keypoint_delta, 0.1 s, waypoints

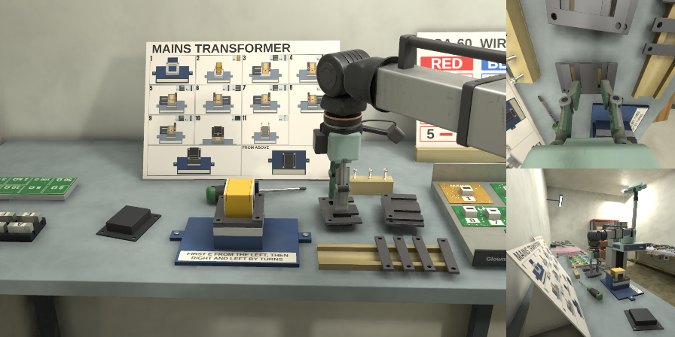R 145 457 880, 0 100 0, 4 0 -100, 35. Base. Camera 505, -1 41 91, 100 2 0

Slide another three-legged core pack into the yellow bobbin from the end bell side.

R502502501501500500499500500 B500500500
